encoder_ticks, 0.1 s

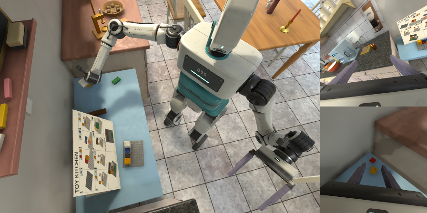R joints 84 65 -119 77 -131 73 121, 449 -668 107, 1 -71 -71, -100 -2 0, 60. L joints -5 33 60 144 -107 89 -31, 397 406 407, 92 -13 -37, -30 -85 -43, 128. Torso joints 395. Base. Camera 626 170 1078, -35 -29 -89, -68 73 3
3007,2784,695,2923,561,2882,3425,60,1987,2420,2731,3682,828,3061,1698,128,395,0,0,2048

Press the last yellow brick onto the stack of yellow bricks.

2937,2733,703,2796,599,2828,3436,60,1986,2418,2730,3682,827,3060,1697,128,395,0,0,2048
